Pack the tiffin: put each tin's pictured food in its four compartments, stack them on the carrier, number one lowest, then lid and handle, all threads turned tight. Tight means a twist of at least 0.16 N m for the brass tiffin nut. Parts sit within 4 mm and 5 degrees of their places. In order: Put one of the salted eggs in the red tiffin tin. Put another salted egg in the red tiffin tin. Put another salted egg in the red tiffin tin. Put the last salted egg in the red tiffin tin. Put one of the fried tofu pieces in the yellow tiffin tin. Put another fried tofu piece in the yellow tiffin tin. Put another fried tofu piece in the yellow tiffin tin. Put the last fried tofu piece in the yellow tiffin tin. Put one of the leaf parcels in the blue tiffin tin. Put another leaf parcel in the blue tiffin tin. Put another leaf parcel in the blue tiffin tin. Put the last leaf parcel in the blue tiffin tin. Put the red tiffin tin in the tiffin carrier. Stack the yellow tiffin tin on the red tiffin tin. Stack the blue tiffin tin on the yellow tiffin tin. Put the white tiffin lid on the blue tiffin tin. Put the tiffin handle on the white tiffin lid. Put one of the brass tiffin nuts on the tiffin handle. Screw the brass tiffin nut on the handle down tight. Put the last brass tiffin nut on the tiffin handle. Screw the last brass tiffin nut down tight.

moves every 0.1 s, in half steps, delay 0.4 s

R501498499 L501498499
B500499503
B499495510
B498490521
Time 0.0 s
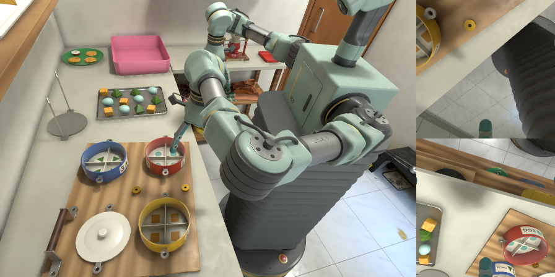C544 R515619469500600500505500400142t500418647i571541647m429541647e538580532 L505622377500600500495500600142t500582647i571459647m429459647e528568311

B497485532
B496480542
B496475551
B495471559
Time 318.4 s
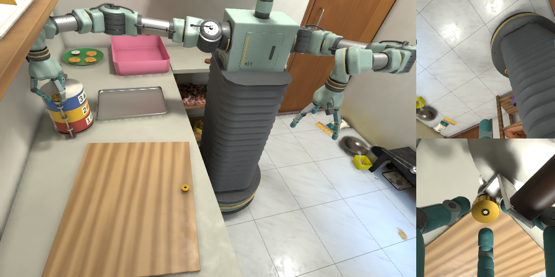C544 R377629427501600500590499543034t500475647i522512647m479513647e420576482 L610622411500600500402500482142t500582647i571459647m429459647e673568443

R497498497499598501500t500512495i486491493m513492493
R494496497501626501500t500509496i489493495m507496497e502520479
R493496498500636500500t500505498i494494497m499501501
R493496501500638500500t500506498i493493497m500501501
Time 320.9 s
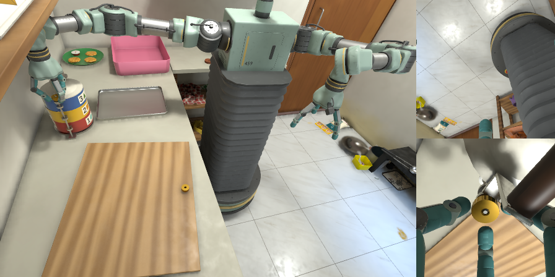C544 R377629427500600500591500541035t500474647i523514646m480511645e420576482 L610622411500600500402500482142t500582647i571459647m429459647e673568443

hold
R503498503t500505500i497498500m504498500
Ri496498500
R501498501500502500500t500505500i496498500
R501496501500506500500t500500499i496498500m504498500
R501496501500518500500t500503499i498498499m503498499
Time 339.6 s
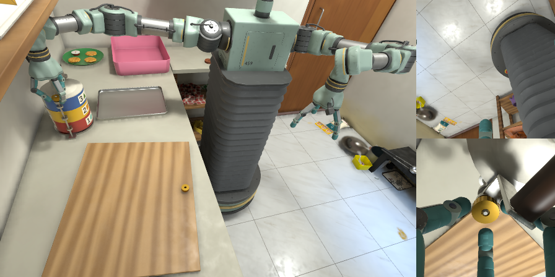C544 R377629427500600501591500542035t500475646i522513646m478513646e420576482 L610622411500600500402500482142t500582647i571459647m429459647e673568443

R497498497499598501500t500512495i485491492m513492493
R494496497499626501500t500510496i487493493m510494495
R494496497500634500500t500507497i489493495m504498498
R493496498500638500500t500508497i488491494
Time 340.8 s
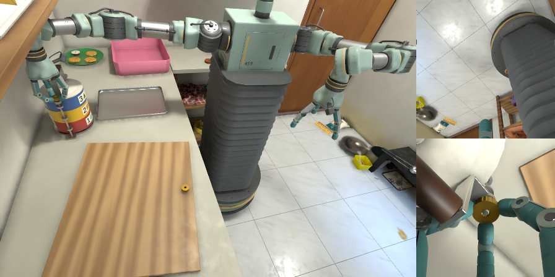C544 R374629426500600500561500421021t500479646i519511646m490506643e420579479 L610622411500600500402500482142t500582647i571459647m429459647e673568443

R507496502500428500500t500499500i501501500m499501500
R510496502500396500500t500497500i503501500m498502500
R511498503500376500500m497502500
R511498506499372501500t500498500i503500500
R511496509497372500500t500500499
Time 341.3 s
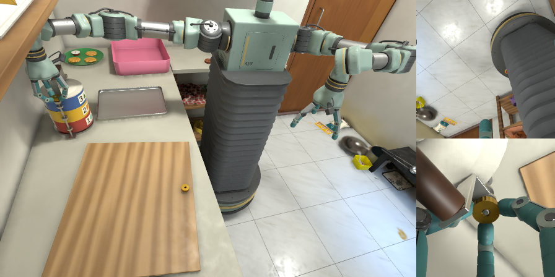C544 R374629426500600500571500429023t500477646i520512647m489506643e420579479 L610622411500600500402500482142t500582647i571459647m429459647e673568443

R511496512499378499500e500494511
R508496509500416500500t500499500m496502501e499498501
Rm493504502e499502496
R503496503500490500500t500499501m494503502
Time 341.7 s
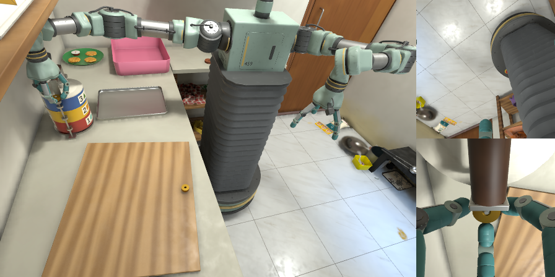C544 R376629426500600500600500497029t500475646i522513647m486508643e420577481 L610622411500600500402500482142t500582647i571459647m429459647e673568443

Ri500501500m495503502
hold
Rt500503500i496498500m501499501
Rt500504500m503498501
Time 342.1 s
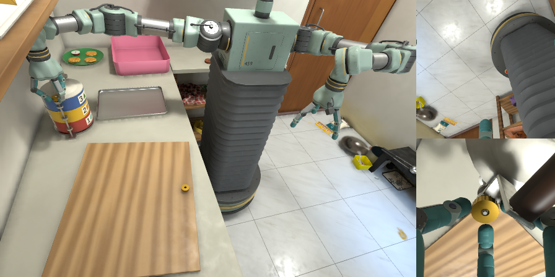C544 R377629427500600500591500542033t500474646i523513647m482511645e420576482 L610622411500600500402500482142t500582647i571459647m429459647e673568443

R501498504499502501500t500504500i496497500
R501498501499508501500t500501500i499499500m501500500
R501498501500518500500t500504498i494497497m504497497
R500498500500556500500t500507497i490494495m508495495
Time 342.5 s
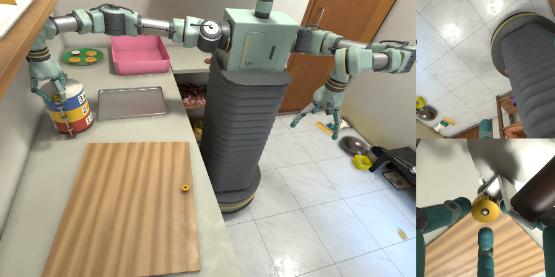C544 R377629427501600500590499543032t500476646i521512647m480512646e420576482 L610622411500600500402500482142t500582647i571459647m429459647e673568443

R496498498500598500500t500505498i493496497m505497498
R494496497500628500500t500505498i493496497m503498499
R494496497500636500500i494495497
R493496501500636500500t500506498i492493496m502499499
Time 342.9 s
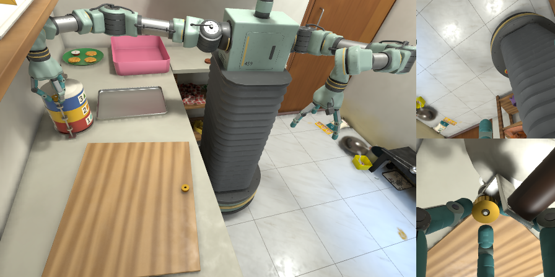C544 R376629427500600500593500536027t500477646i519511646m483510645e420576483 L610622411500600500402500482142t500582647i571459647m429459647e673568443

R491496503500630500500t500507497i490492495m504498498
R496496504500590500500t500508497i488491494m505497498
Rt500509496i486490493m506497497
Rt500511496i485489492m506497497
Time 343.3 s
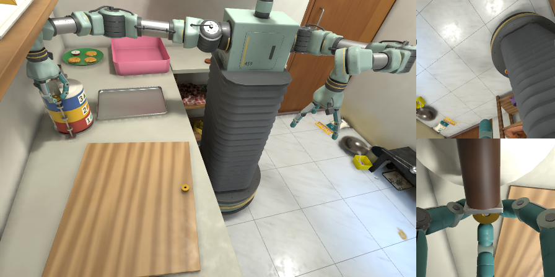C544 R375629426500600500588500452023t500478646i519512646m488507643e420578480 L610622411500600500402500482142t500582647i571459647m429459647e673568443

Ri484489492
hold
Rt500508497i488491494m504498498
R503496503500490500500t500503499i496497498m501499499
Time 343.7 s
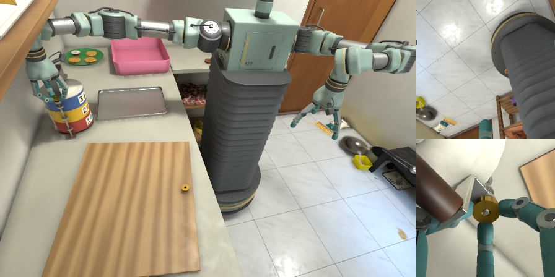C544 R374629426501600500562500422020t500478646i518512646m490505642e420578479 L610622411500600500402500482142t500582647i571459647m429459647e673568443

R504496504500474500500t500499500i501500500m499500500e500508497
R506498506500446500500t500498500i502501500m498501500
R508498509499422501500t500497500i503501500m498502500
R508498512500406500500t500496500i504501500m497503500
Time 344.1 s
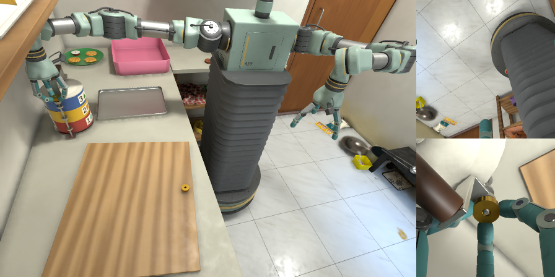C544 R374629426501600500563500423021t500478646i518512646m490505642e420578479 L610622411500600500402500482142t500582647i571459647m429459647e673568443

R507496513500402500500t500495500i506502500m490507502
R504496513500402500500t500496500i505501500m487509503
R501496510499408501500t500497500m488508503
R501498507500436500500m494504502
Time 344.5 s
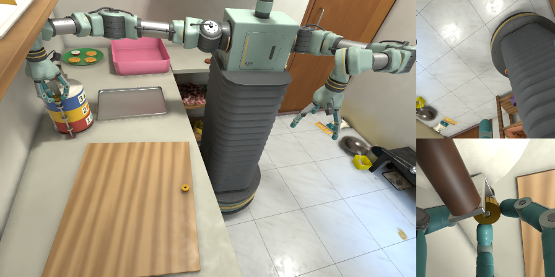C544 R374629427500600500586500449026t500476646i521514646m487506643e420579480 L610622411500600500402500482142t500582647i571459647m429459647e673568443

R501498504500468500500
hold
R503496503
hold
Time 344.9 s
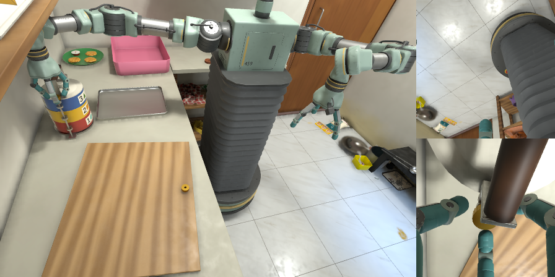C544 R375629428500600500600500510044t500471646i526515647m474515646e420576482 L610622411500600500402500482142t500582647i571459647m429459647e673568443

Rt500503500i497498500m503498500
Rt500511500i490494500m510494500
Rt500511500i490494500
Rt500503500i498499500m502499500
Rt500506498i492495497m508495497
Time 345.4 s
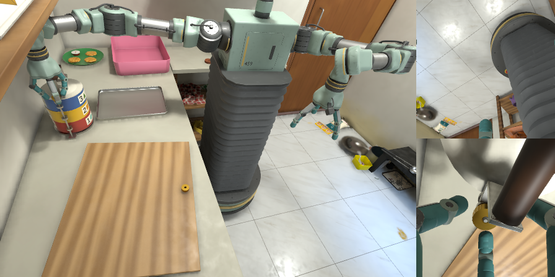C544 R375629428500600501599500514044t500471646i526515647m474515646e420576482 L610622411500600500402500482142t500582647i571459647m429459647e673568443

Rt500511495i486492492m515491492
Rt500510496i488493494m512493494
Rt500510496i487493494m513492494
R503496503500502500500t500512495i485492492m515491492
R503496503500508500500t500513494i484491491m517490491
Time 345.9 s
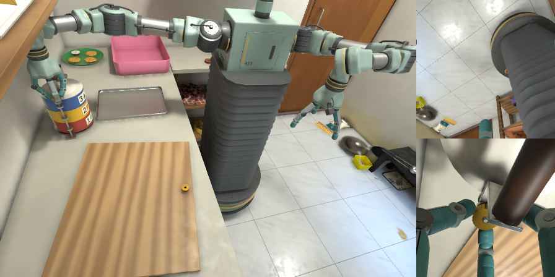C544 R375629428500600501599500513024t500480646i517510646m482511646e420576482 L610622411500600500402500482142t500582647i571459647m429459647e673568443

R503496503500516500500
R503496503499520501500
R501496504499522501500i483491491
R501496504500520500500
R501496504500522500500e499512490
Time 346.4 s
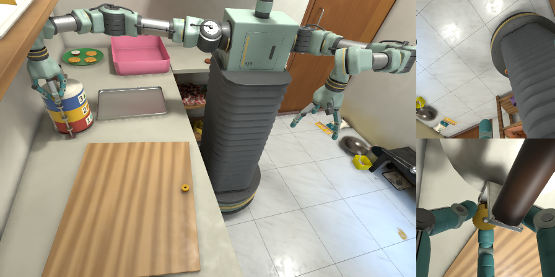C544 R375629428500600501599500511022t500482646i516509646m483510646e420576482 L610622411500600500402500482142t500582647i571459647m429459647e673568443

R503496503500522500500t500513493i482491490m517488490
R503496503500522500500t500515492i479490488m519486488
R504496504500520500500t500517491i476489486m520484486
R503496503500520500500t500518491i475489485m521484485
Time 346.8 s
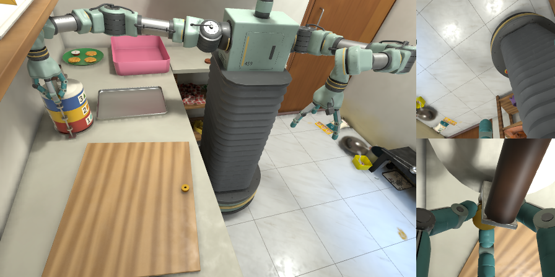C544 R375629428500600500600500499022t500482646i517509646m484511646e420576482 L610622411500600500402500482142t500582647i571459647m429459647e673568443

R503496503499520501500
R503496503500522500500m521483486
R503496506500522500500
R501496504500522500500
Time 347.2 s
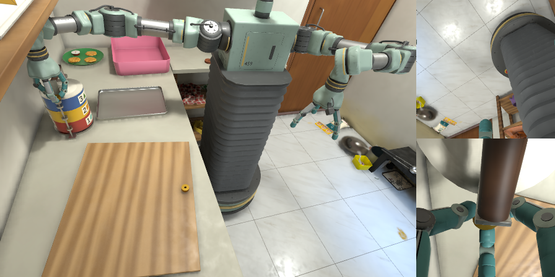C544 R375629428500600501599500484021t500482645i517508646m484511646e420577482 L610622411500600500402500482142t500582647i571459647m429459647e673568443

R501496504499522501500i474491486m520482486
R503496503499522501500
R503496503500522500500
R503496503500522500500i474493485m519479485
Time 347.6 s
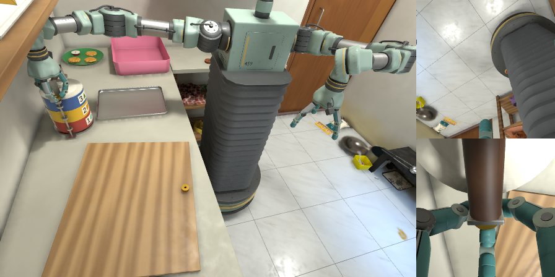C544 R375629428500600501596500472021t500482645i517507645m485512645e420577482 L610622411500600500402500482142t500582647i571459647m429459647e673568443

R501496501500522500500
R501496501500522500500i474495486m519478485
R501496501500522500500
R501496501500520500500i473497486m518476485
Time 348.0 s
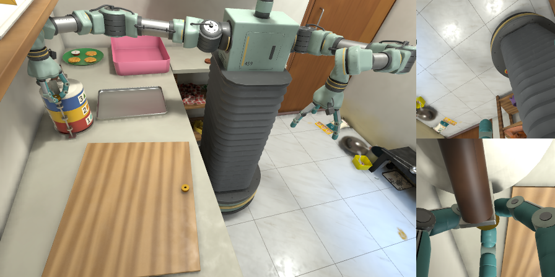C544 R375629428500600500591500459021t500482645i517506645m485513646e420577482 L610622411500600500402500482142t500582647i571459647m429459647e673568443

R501496501499514501500
Ri473498486m517475485
hold
Ri472499485m517474484
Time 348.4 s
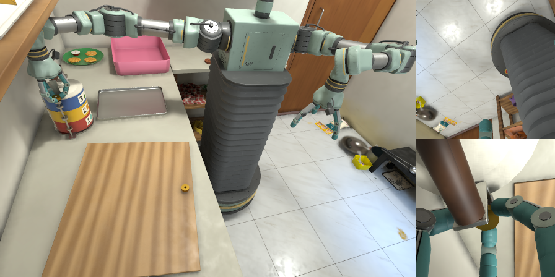C544 R375629428500600501585500447021t500482645i517505645m485513646e420578482 L610622411500600500402500482142t500582647i571459647m429459647e673568443

hold
hold
R500496503500500500500t500509496i486497494m511487493
R500496503500496500500t500501500i500499500m501500500
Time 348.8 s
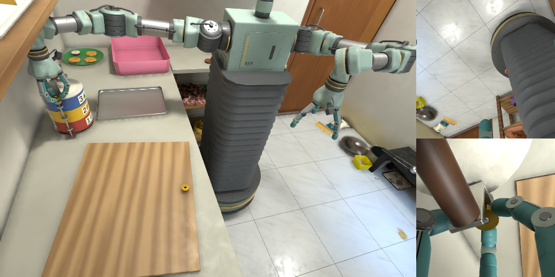C544 R375629428500600500583500444021t500482645i517506645m485513646e420577483 L610622411500600500402500482142t500582647i571459647m429459647e672568443

R500496503500492500500t500499500i501501500m499501500
R501498501500484500500t500497500i502502500m498501500
R503498503500466500500t500496500i502502500m497501500
R503498503500446500500t500491500i507505500m492502500
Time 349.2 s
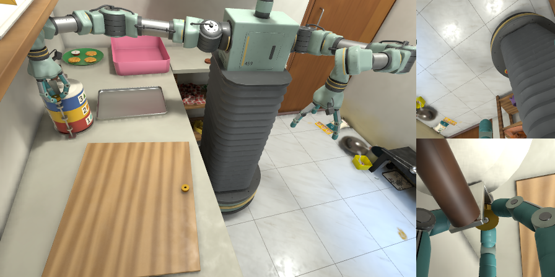C544 R375629428500600500583500444022t500482646i517506646m485513646e420577482 L610622411500600500402500482142t500582647i571459647m429459647e672568443

R503496503500434500500i507507500m492501500
R503496503500430500500t500494500i505506500
R503496503500430500500m496499500
R503496503499434499500e502508496
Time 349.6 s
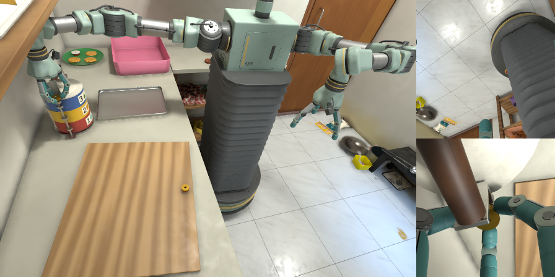C544 R375629428500600500590500457029t500478646i520508646m482515646e420577482 L610622411500600500402500482142t500582647i571459647m429459647e673568443

R503498503499456499500
R503498503i500501500
R503498503500494500500
hold
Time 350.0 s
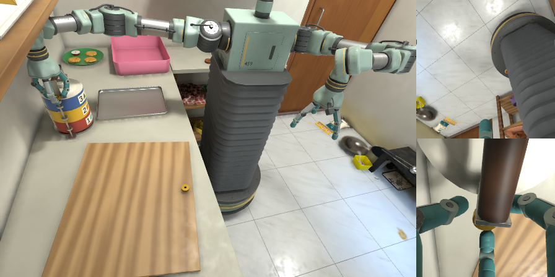C544 R375629428500600501600500499043t500471646i526514646m475516646e420576482 L610622411500600500402500482142t500582647i571459647m429459647e673568443

hold
Rt500503500i497499500m503498500
Rt500511500i490495500m510494500
hold
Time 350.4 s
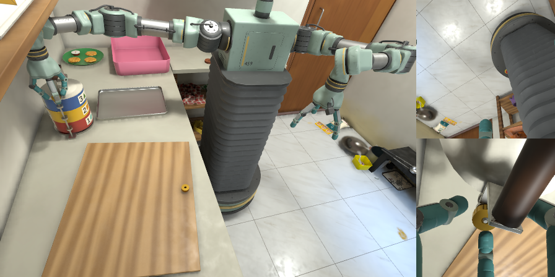C544 R375629428501600500599499514043t500471646i526515646m474515646e420577482 L610622411500600500402500482142t500582647i571459647m429459647e673568443

Rt500502500i498499500m502499500
R503496503499502501500t500506498i491495496m509495496
Rt500514493i483490490m518489489
Rt500522489i474484483m527484482
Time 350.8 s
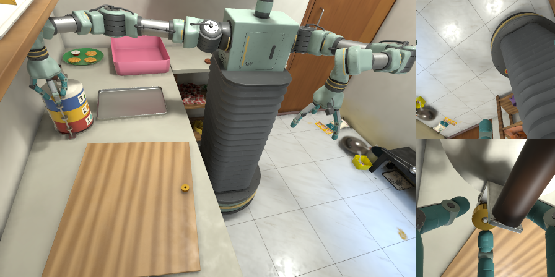C544 R375629428501600500599499514032t500477646i521513646m479512647e420577482 L610622411500600500402500482142t500582647i571459647m429459647e673568443

R501496504500502500500t500516493i480489489m521487488
R501496504500508500500t500516492i479489488m521487487
R501496504500516500500t500519490i476487485m523485485
R501496504500522500500t500521488i473486482m526483481
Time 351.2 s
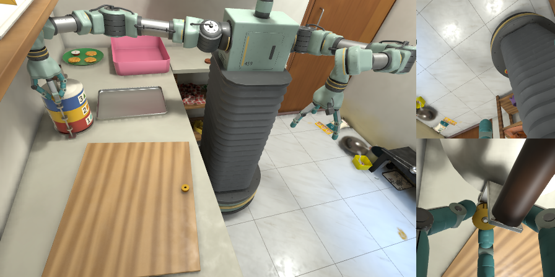C544 R375629428500600500599500513022t500481645i516509645m483510645e420577483 L610622411500600500402500482142t500582647i571459647m429459647e673568443

R503496503500524500500t500522488i472486481m527481480
R503496503500524500500
R503496503500522500500
R503496503500522500500
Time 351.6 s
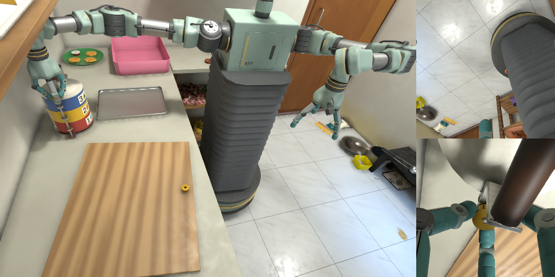C544 R375629428500600500600500509022t500482645i516509645m484511645e420577482 L610622411500600500402500482142t500582647i571459647m429459647e673568443

R503496503500522500500i471490481m525477480
R503496503500524500500
R503496503500524500500i470492481m524476480
R501496504500524500500
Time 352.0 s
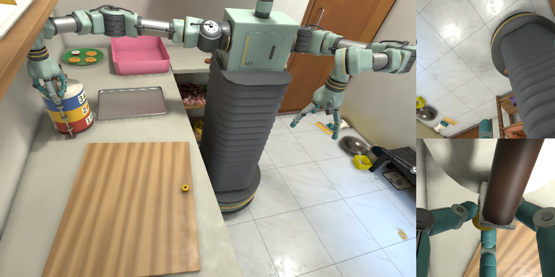C544 R375629428501600500600499493021t500482645i517506645m485513645e420577482 L610622411500600500402500482142t500582647i571459647m429459647e673568443

R501496504500522500500i469492481m523475480
R503496503500522500500
R503496503499524501500
R503496503499524501500
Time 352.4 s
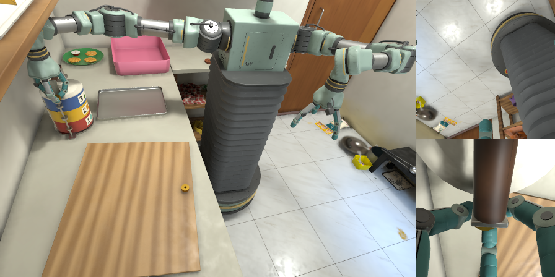C544 R375629428501600500598499479021t500482645i517507645m485513645e420577482 L610622411500600500402500482142t500582647i571459647m429459647e673568443

R503496503500522500500i468494481m522474480
R503496503500516500500
hold
Ri467495481m522473480
